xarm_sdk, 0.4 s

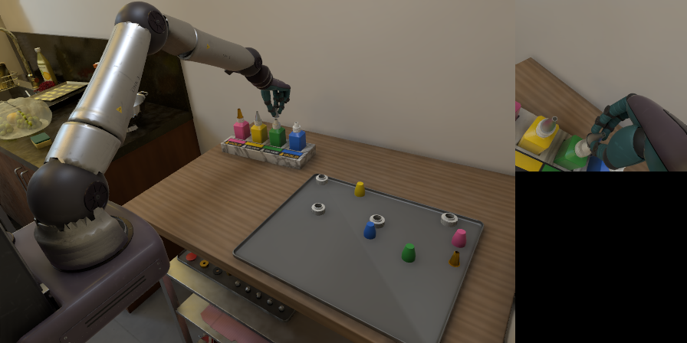R 780 132 156, 6 -1 -100, 100 4 6, 7, tips 15 36 124, 24 59 125, 6 57 125, -10 43 56, -22 42 50. Base. Camera -98 -552 627, 63 57 -53, 62 -78 -11
arm.set_servo_cartesian([779.9, 132.3, 156.0, 176.6, 0.4, 92.2])
arm.set_gripper_position(62)
arm.move_thumb(14.8, 36.2, 124.1)
arm.move_index(23.8, 58.9, 125.2)
arm.move_middle(6.1, 57.5, 124.8)
arm.move_ring(-9.7, 43.4, 55.5)
arm.move_little(-21.8, 41.7, 50.5)
base.move(0.0, 0.0, 0.0)

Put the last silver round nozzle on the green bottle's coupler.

arm.set_servo_cartesian([779.5, 129.5, 155.9, 176.6, 0.4, 92.2])
arm.set_gripper_position(0)
arm.move_thumb(14.8, 46.2, 121.1)
arm.move_index(22.6, 53.2, 123.2)
arm.move_middle(6.1, 54.5, 123.8)
arm.move_ring(-9.9, 42.8, 55.7)
arm.move_little(-21.2, 40.9, 51.2)
base.move(-0.1, -0.2, 0.0)
